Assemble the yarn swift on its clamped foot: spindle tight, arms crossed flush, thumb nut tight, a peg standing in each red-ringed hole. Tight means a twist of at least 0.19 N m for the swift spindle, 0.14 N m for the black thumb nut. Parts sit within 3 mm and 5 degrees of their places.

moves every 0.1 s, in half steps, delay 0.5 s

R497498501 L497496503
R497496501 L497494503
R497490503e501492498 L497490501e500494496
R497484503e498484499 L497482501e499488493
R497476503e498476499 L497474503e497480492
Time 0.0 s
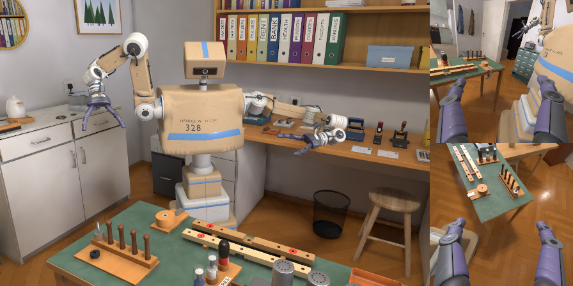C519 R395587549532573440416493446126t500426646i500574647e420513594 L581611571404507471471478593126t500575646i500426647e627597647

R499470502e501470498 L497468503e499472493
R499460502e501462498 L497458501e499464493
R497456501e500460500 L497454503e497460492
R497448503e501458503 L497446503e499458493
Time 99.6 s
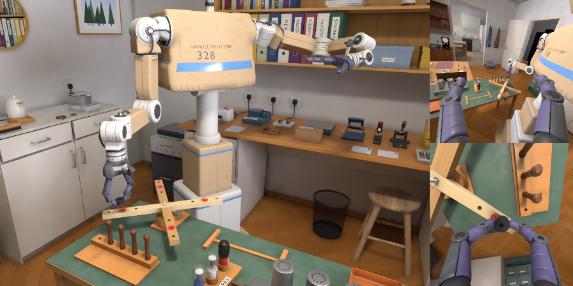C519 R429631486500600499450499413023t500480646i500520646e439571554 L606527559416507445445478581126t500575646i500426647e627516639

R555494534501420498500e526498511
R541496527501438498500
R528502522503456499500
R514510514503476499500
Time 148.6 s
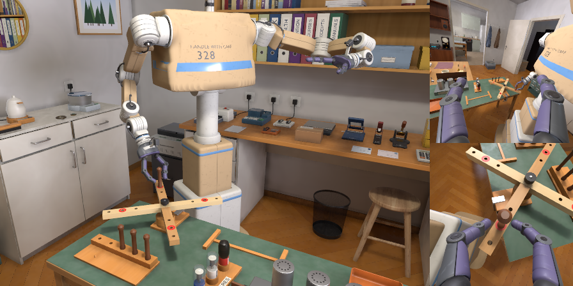C519 R448632536543578455431496428048t500467646i500532647e406541609 L606527559416507445445478581126t500575646i500426647e627516638

R490466451501520498500
R490484435499526497500
R487498421499534497500
R487512415500536500500
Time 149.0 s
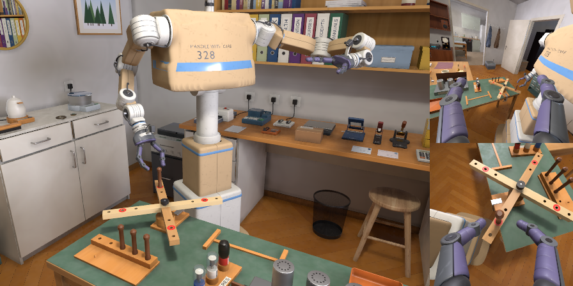C519 R444620536541578453427496431056t500464646i500536647e405534614 L606527560417507445445478581126t500575646i500426647e627516639

R488520413500538500500
R487524417498538499500
R487526417499536497500
R487524417499536497500
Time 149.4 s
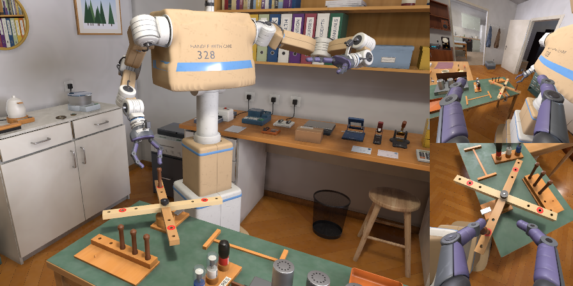C519 R442616522532578446415498447056t500464646i500536647e409540611 L606527560417507445445478581126t500575646i500426647e627516638

R487524417498536499500
R488526419500536500500e546548435
R488526419500538500500e539544427
R486524419498538499500
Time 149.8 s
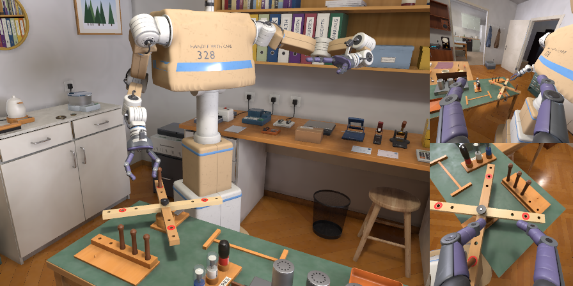C519 R440621503517577439404499472056t500464646i500536647e419554602 L606527560417507445445478581126t500575646i500426647e627516639

R487522421498534499500
R489520433499530502500
R489518448499524502500
R491518468500514500500
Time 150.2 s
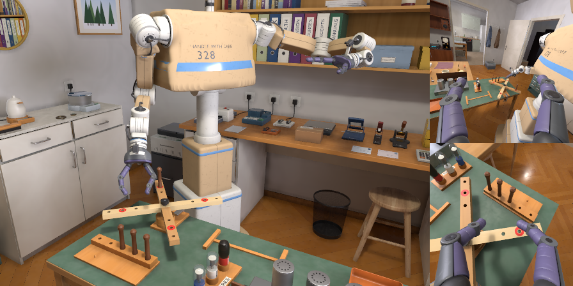C519 R437627485501577436400500499056t500464646i500536647e429565587 L606527559417507445445478581126t500575646i500426647e627516639

R491518479
R495512491
hold
hold
